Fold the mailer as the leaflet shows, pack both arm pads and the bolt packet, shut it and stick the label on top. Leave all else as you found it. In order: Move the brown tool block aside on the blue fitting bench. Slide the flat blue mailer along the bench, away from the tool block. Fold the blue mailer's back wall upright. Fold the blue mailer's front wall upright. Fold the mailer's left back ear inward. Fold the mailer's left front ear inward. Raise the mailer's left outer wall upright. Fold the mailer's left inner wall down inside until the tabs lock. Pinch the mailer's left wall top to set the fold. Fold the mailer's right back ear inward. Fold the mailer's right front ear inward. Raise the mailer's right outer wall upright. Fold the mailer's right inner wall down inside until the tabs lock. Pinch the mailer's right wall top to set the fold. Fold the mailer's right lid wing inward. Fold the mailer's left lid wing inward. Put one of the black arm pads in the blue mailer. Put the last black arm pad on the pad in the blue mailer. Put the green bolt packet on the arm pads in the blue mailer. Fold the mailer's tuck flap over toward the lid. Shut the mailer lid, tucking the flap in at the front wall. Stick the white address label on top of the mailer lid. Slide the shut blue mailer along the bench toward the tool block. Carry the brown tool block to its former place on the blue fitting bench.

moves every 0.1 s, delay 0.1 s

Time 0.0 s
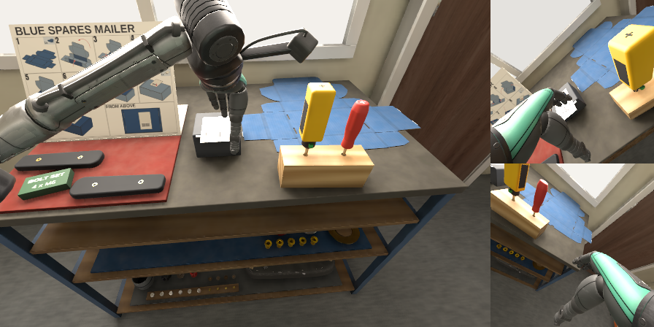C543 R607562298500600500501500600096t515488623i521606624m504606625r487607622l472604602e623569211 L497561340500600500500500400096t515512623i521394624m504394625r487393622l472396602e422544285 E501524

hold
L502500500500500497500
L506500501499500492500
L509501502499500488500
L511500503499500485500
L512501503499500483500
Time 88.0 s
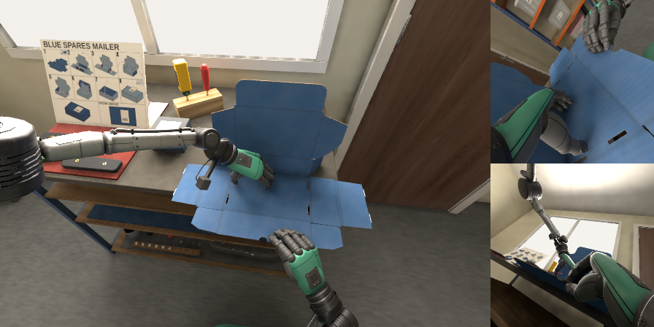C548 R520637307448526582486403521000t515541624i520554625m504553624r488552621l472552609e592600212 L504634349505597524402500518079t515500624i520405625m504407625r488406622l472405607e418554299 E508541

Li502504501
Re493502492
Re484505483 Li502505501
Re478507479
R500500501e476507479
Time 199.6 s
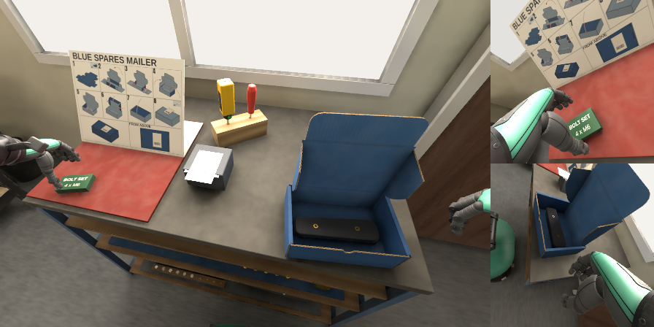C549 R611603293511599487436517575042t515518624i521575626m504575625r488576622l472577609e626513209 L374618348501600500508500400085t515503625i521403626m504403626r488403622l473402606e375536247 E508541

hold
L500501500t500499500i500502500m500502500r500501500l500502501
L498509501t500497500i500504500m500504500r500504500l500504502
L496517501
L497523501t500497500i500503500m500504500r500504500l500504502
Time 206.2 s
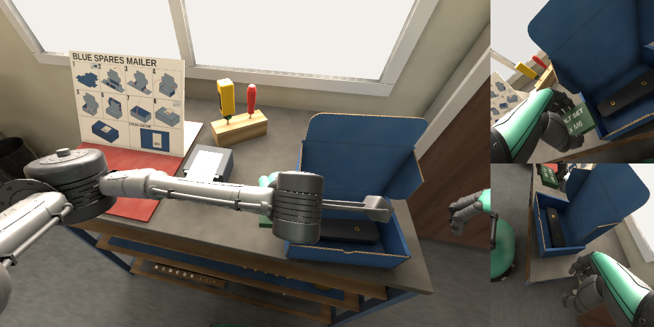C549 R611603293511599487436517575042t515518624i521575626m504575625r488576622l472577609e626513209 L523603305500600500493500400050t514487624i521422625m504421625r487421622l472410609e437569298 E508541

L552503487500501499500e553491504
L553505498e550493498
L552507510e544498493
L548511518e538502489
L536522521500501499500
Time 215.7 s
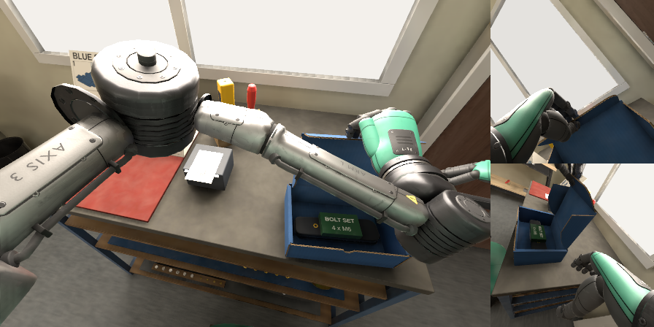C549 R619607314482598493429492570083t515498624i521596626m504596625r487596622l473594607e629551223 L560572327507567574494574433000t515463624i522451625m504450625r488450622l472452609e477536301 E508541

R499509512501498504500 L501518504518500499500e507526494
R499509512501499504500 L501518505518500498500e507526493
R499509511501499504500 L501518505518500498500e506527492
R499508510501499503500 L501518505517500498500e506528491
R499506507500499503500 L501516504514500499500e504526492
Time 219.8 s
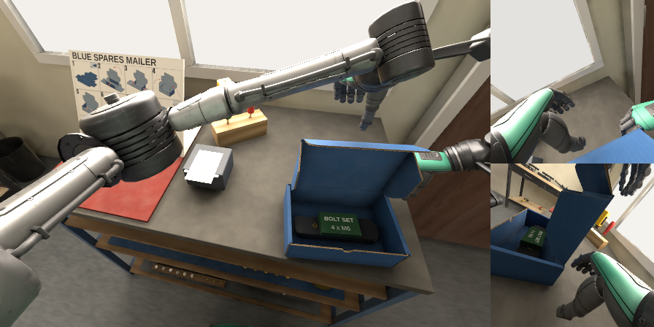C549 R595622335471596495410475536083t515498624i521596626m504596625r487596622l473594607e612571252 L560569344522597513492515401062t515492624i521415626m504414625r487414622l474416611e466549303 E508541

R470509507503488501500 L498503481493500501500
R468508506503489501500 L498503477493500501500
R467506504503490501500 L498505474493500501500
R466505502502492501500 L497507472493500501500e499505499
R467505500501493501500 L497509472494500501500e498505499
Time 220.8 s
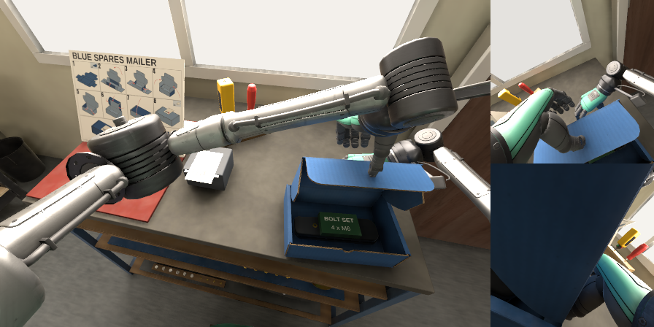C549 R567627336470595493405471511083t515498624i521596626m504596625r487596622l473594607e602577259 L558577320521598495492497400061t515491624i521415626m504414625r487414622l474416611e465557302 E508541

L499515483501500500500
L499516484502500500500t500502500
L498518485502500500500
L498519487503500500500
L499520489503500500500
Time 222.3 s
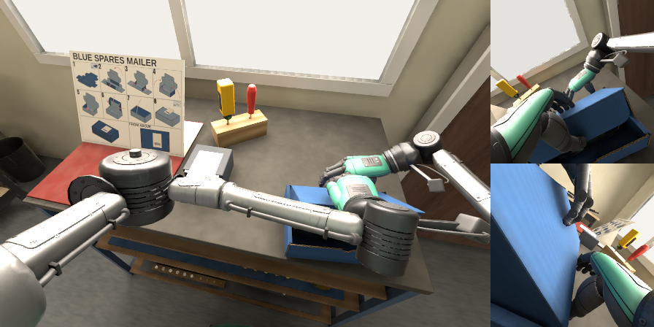C549 R566628335470595493405471511083t515498624i521596625m504596625r487596622l473594607e603578258 L557604307523596517491519402062t515493625i521417625m504414625r487414622l473417609e462569298 E508541

L499518490507500500500
L499516490504500500500
L499511494t500494500i500501500
Lt500495500i500501500
Lm499505500r500502500
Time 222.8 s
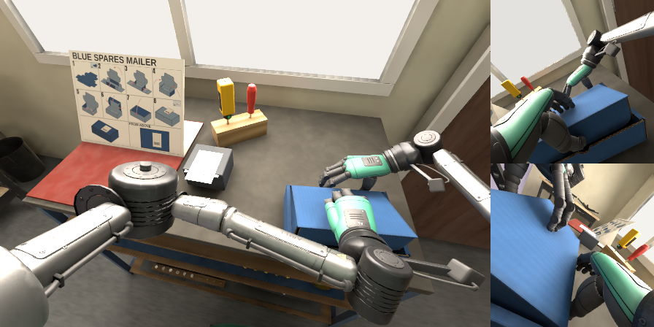C549 R566627335470595493405471511083t515498624i522596625m504596625r487596622l473594607e603578257 L556610303523594527491529405063t515492625i521417626m504411625r487413622l473417609e462573295 E508541

L500501500t501494500m499506500
hold
Ri500500501 L500501501t501495500m500505500r500501500
L500501503t500498500i500501500m500502500
L501501504498499500500t500501500i500499500m500499500r500499500
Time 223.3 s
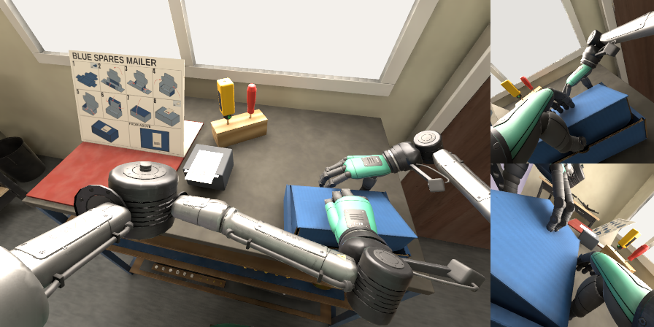C549 R566627335470595493405471511083t515498624i521597626m504596625r487596622l473594607e603578257 L556610303523594526491529405064t515493625i521416626m504411625r487413622l473417609e462573295 E508541

L501501503496499500500t500501500i500498500m500498500r500498500l500498500
Ri501500500 L500502501495499500500t500501500i500497500m500497500r500497500l500497500
L500502499494500500500i500497500m500497500r500497500l500498500
Ri501499499 L500502499493500501500t501502500i500492500m500495500r500494500l500496500
L500502498490500501500t500509500i500486499m500489500r500492500l500489497
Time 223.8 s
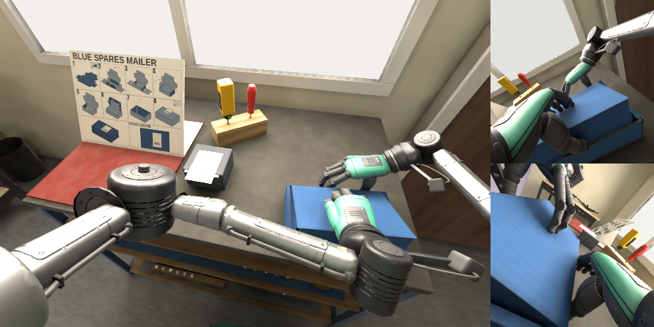C549 R566627335470595493405471511083t515498624i521596626m504596625r487596622l473595607e603578258 L557611302523595520491523403072t515497624i521413626m504407625r487409621l473414609e462574295 E508541

L500503498488500501500t500512499i500482498m500484500r500484499l500486495
L500503498487500501500i500489499m500487500r500486499l500488494
L499503498487500501500i500496500m499491500r500491499e498501500
L499503498488500501500t500502500i500501501r500497500l499496498
Ri501501500 L499504499489500501500m499501501r500500501
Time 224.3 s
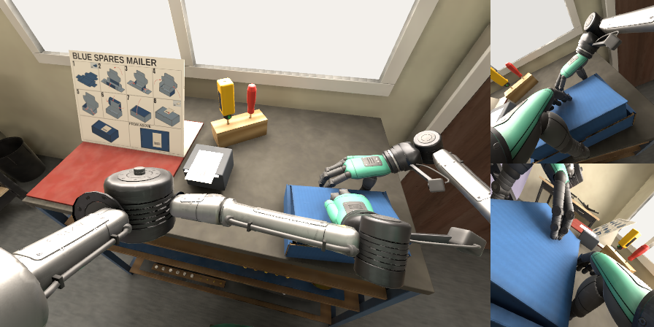C549 R566627335470595493405471511083t515498624i521595625m504596625r487596622l473595607e603578258 L556611300521598501491503400096t515509624i521395624m505387624r488390620l473401605e461575294 E508541

L500504499490500501500m499504501r500502501
L500504499491500501500m499506501r500505501
L500503499m498508501r500505501
L500502499497500500500m499510502
L500501500498500500500m499509502r500502500
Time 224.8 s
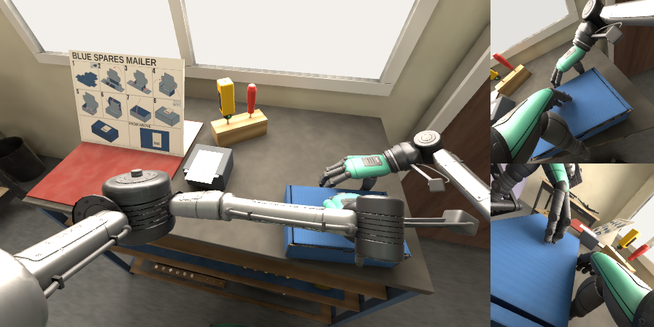C549 R566627335470595493405471511083t515498624i521596625m504596625r487596622l473595607e603578257 L556612299520597490491491401096t515510624i521396625m504388624r488394622l472397603e461576294 E508541

Ri501500501 Lm499509502
Lm499510502
R501497500t500503500i500496500m500497500r500498500l500496502 L500499499t500496501i500504501r500502500l500502501
R505488501t500509500i500490500m500491500r500492500l500491502 L500487501499500499500t500490501i500510501m500511501r500508500l500506503
R509478502t500512500i500490500m500488500r500489500l500488502 L500475503501501497500t500487500i500513500m500512500r500512500l500508504
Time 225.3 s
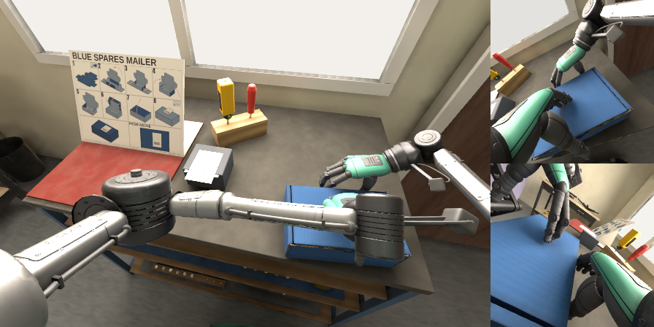C549 R566627335470595493405471511079t515500624i521594626m504594625r487595622l473592608e603578257 L556612299520597489491490401095t515508624i521399626m503397626r488397622l472398604e461576294 E508541

R512471503t500512500i500489500m500488500r500489500l500489500e509487502 L500473510504504492500t500490499i500510499m501510499r500512500
R513469503t500511500i500489500m500488500r500489500l500489500e509485503 L500480515506506488500t500491499i500509499m500511499r500512500l501507503
R514468505500500499500t500511500i500489500m500488500r500488500l500491500 L499486518508507486500t500489500i500512500m500512500r500512500l501510502
R513468507500501498500t500510500i500489500m500490500r500488500l500495500 L499490518508508485500t500486500i500513500m500512500r500512500l500511502
R513471514501504494500t500508500i500494500m500495500r500495500l500497500 L499493518508508485500t500488500i500512500m500512500r500512500l500511500e468501501
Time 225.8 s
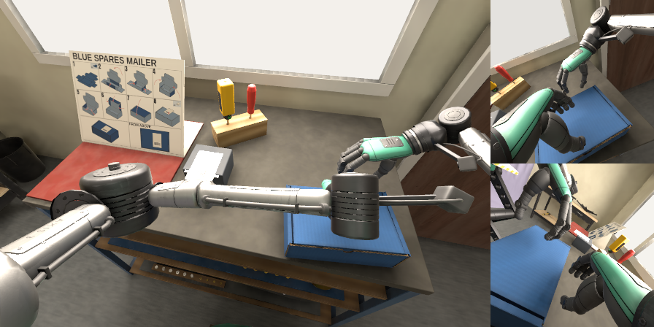C549 R573612337471595493405472511043t515517624i521576626m504574625r487576622l473574609e607572258 L557601306536593495481502402058t515489624i521418625m504415625r488417622l473413609e453574296 E508541

R511475522502507489500t500503500i500496500m500497500r500496500 L500493518508508485500t500490500i500512500m500512500r500512500l500512500e469501499
R509480528502508486500t500499500m500499500 L500493518509508485500t500491500i500505500m500512500r500507500l500511500e471502497
R507484529502509485500t500503499i500496499m500498500 L499492518509507484500t500497500i500504500m500505500r500505500l500505500e473504494
R506488526502509486500t500502500i500499500m500499500 L499493518508507484500t500498500i500502500m500504500r500503500l500505500
R505490522502507488500t500504500i500498500 L499493518508507485500t500501500i500501500m501500500
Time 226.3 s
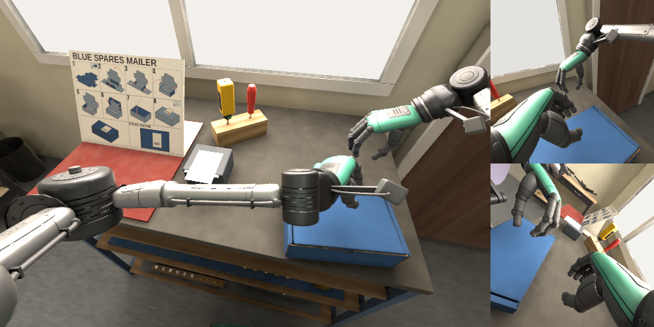C549 R579601349490600498403491523031t515523624i521569625m504570625r488570622l473573609e607564265 L558597315559581502471523407030t515476624i521431625m504431625r488430622l473427609e438575295 E508541

R503494513502504493500t500500501i500501500 L499495515507507487500t501493499i500503500m500502500
Ri500501500 L500496511506505490500t500499500i500501500
Rt500499500 L500497506503503494500t500496499i500502499
Lt501489498i500506499m500504499
Lt500500501i500499500m500500501
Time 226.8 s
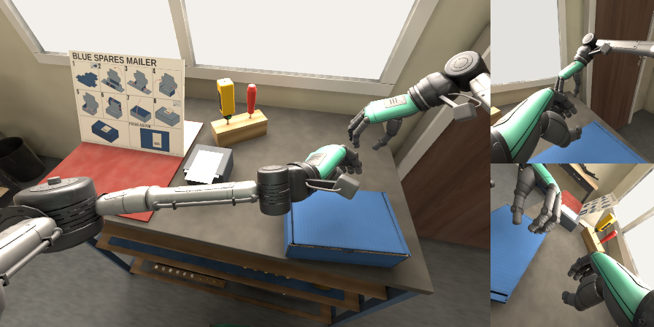C549 R580599354499600500404499528031t515524625i521570625m504570625r488570622l473573609e605561268 L558594321572569503468537413024t515472624i521434625m504433625r488432622l473430609e430577292 E508541

R500499500 L500500500i500498501m500499500
B499500500
B491503496
B477509490
B463516483
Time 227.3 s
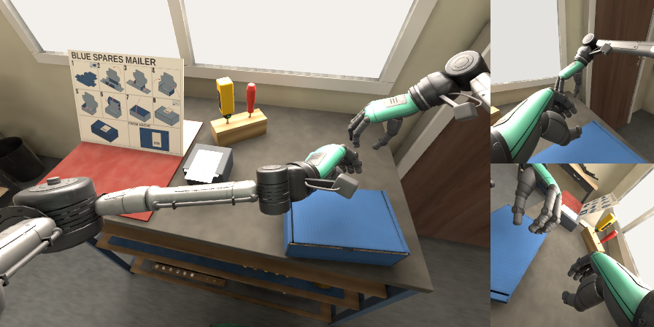C549 R580600353499600500404499528031t515524624i521570626m504570625r488570622l473573609e605561268 L558595321572569503468537413025t515473625i521433625m504433625r488432622l473430609e430577291 E508541

R497495494501500499500 B454519480
B451520479
B457517481
B469513486
R502503504 B486506493
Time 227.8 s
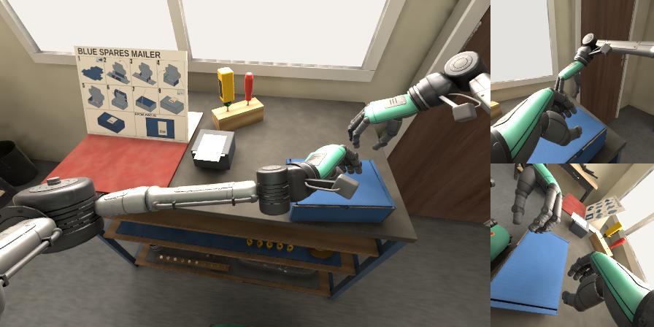C548 R581598354500600501404499528031t515524624i521570626m504570625r488570622l473573609e606561272 L558594322572569504468538413025t515473625i521433625m504433625r488432622l473430609e431578295 E508541

hold
hold
hold
hold
hold
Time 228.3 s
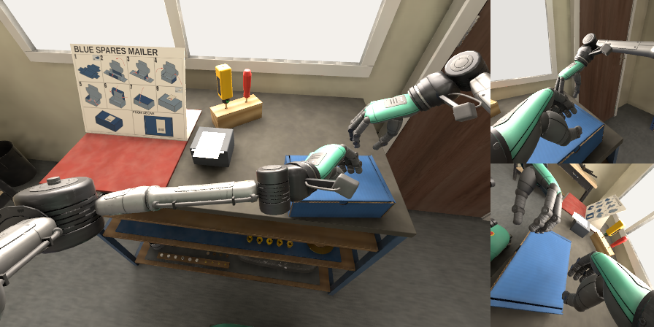C549 R580599353499600500404499528031t515524624i521570626m504570625r488570622l473573609e605561267 L558595321572569503468537413025t515473625i521433625m504433625r488432622l473430609e430577291 E508541

hold
hold
hold
hold
hold
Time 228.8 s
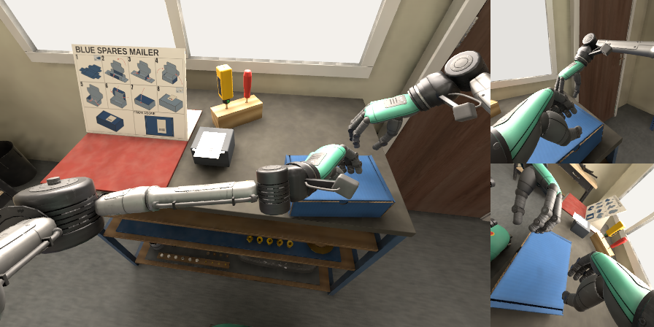C549 R580599354499600501404499528031t515524624i521570626m504570625r488570622l473573609e605561268 L558594321572569503468537413025t515473625i521433625m504433625r488432622l473430609e430577291 E508541

L487500507503499499500
L473502516507498498500
L460504523509497497500
L455504526510497496500e463503479
L453504527511497495500e464503476
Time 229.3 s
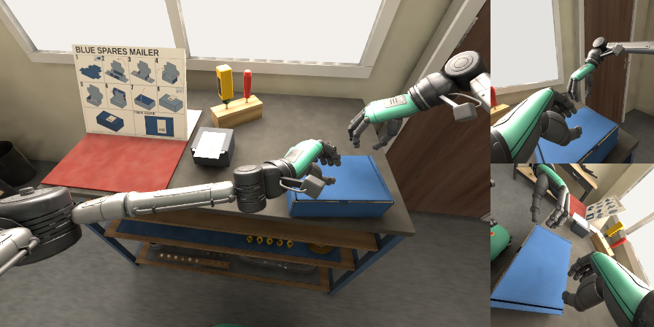C549 R580599354499600501404499528031t515524624i521570626m504570625r488570622l473573609e605561268 L546595329574566512472546416025t515473625i521433625m504433625r488432622l473430609e422578288 E508541

L453505528512497495500
L452506527512497496500
L452507525512496497500
L451508522512496498500
L450511518513496500500
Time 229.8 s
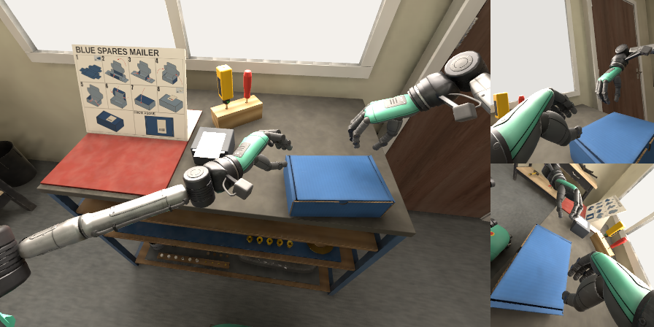C549 R580599354499600501404499528031t515524624i521570626m504570625r488570622l473573609e605561268 L521598343577557529480565427025t515473625i521433625m504433625r488432622l473430609e406582272 E508541

L449514513513495502500
L449517508513494503500
L449518504513494505500
L448520501513493506500e533529442
L448520500514493507500e535523450
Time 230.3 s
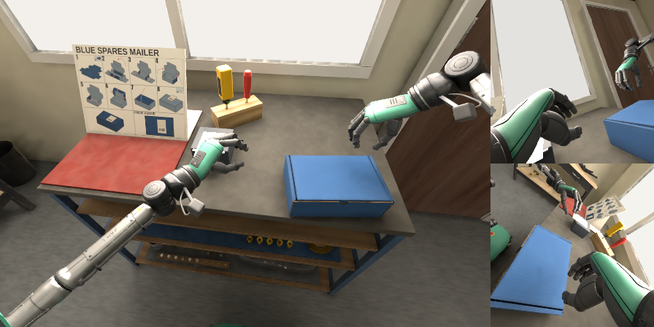C549 R580599354499600501404499528031t515524624i521570626m504570625r488570622l473573609e605561268 L495605348570553548480579442025t515473625i521433625m504433625r488432622l473430609e409597245 E508541

L447520497513493508500e531516460
L448517496513494509500e523509469
L451514496513494509500e518505478
L467511503511495507500
L484509510507497505500
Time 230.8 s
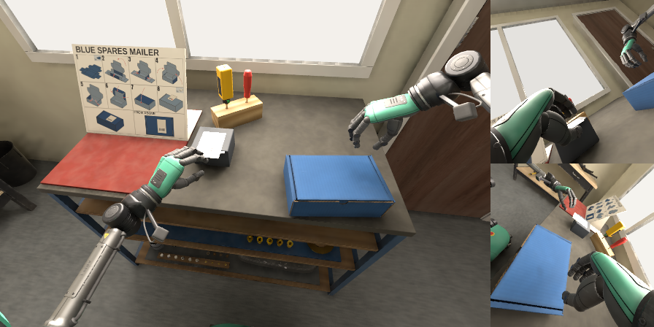C549 R580599354499600501404499528031t515524624i521570626m504570625r488570622l473573609e605561268 L468615347556550566473587458025t515473625i521433625m504433625r488432622l473430609e422604225 E508541

L496505510
hold
L500499501
hold
hold
